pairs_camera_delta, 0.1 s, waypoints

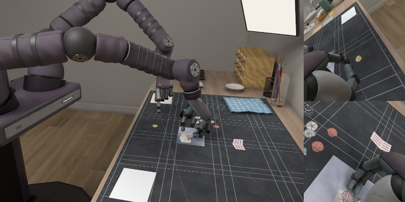R 146 116 1017, -35 83 42, 92 40 -3, 34, tips 15 18 139, 23 66 141, 6 67 140, -9 33 70, -22 31 62. L 36 16 1207, -2 93 37, -2 -37 93, 0, tips 32 -81 97, 22 -121 138, 5 -32 67, -9 -30 61, -22 -31 56. Camera 509, 2 -93 -37

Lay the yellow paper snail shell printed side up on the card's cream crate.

R: position x=-22 y=-26 z=-32 rotation rx=-1.4 ry=+2.1 rz=-6.7 grip=-12 thumb thumb_x=+0 thumb_y=+6 thumb_z=+0 index index_x=+0 index_y=-7 index_z=+0 middle middle_x=+0 middle_y=-8 middle_z=+0 ring ring_x=+0 ring_y=+0 ring_z=-1 little little_x=+0 little_y=+0 little_z=-1 | L: rotation rx=+0.3 ry=-0.5 rz=-0.2 thumb thumb_x=+0 thumb_y=+0 thumb_z=+2 middle middle_x=+0 middle_y=+1 middle_z=+1 little little_x=+0 little_y=+0 little_z=+0
